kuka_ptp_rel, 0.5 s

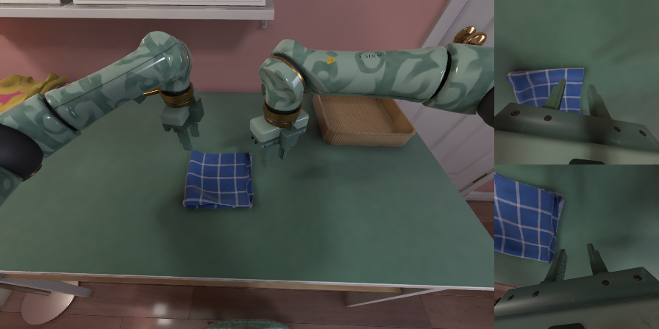R joints 106 22 -98 97 -118 100 15, 496 -64 85, 0 0 -100, 47 -88 0, 38. L joints 86 27 -70 84 118 -126 -5, 568 147 75, 0 0 -100, 98 -22 0, 41. Torso joints 251. Base. Head 0 52. Camera 179 0 458, 62 0 -78, 0 -100 0

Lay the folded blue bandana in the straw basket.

R: PTP_REL {A1 -1.79, A2 -2.21, A3 1.73, A4 -4.51, A5 -2.20, A6 1.94, A7 17.97}
L: PTP_REL {A1 0.28, A2 -0.08, A3 -0.93, A4 -0.76, A5 0.19, A6 0.35, A7 2.89}
